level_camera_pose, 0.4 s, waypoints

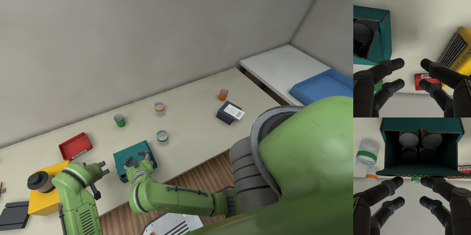R -169 640 242, -34 67 66, -87 4 -49, 25, tips 19 -20 146, 18 20 147, -18 20 147, -18 -20 146. L -347 674 197, -24 91 34, -84 -1 -55, 23, tips 19 20 146, 18 -20 146, -18 -20 146, -18 20 147. Base. Camera 856, 0 81 59, 100 0 0
R458660311466567566413504451025t500500500i500500500m500500500r500500500 L413668299476591534416499445023t500500500i500500500m500500500r500500500 B500500500

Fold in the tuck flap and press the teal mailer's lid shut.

R458660310466567566413504451025r500499500 L415664307494599511411500453023r500501500
